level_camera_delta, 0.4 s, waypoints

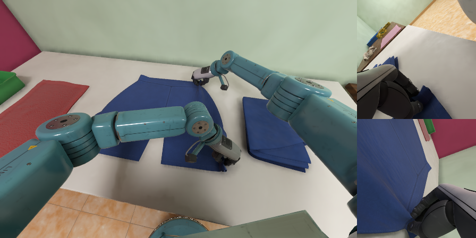R 110 471 603, 5 91 42, -96 -7 26, 1, tips 13 39 123, 20 55 124, 4 56 124. L 146 473 184, 0 100 0, -98 0 19, 0, tips 11 -44 122, 18 -56 125, 4 -57 125. Base. Head -10 52. Camera 1288, 0 79 62, 100 0 0

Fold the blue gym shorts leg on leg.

R491483501501499501499t505521492i500487495m501494497 L477465505501500500500t509476488i502520491m500510495 B500500500
